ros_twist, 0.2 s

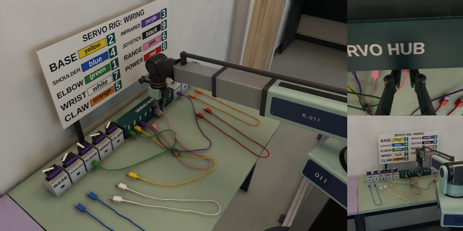R 260 -719 839, 0 1 -100, -95 -32 0, 15. Base. Camera 752 72 1608, -44 -62 -65, -81 58 1

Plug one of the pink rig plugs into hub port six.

twist: {linear: {x: 0.005, y: -0.013, z: 0.001}, angular: {x: 0.00, y: 0.00, z: 0.00}}
gripper: {position: 0.000}
cmd_vel: {linear: {x: 0.000, y: 0.000}, angular: {z: 0.00}}
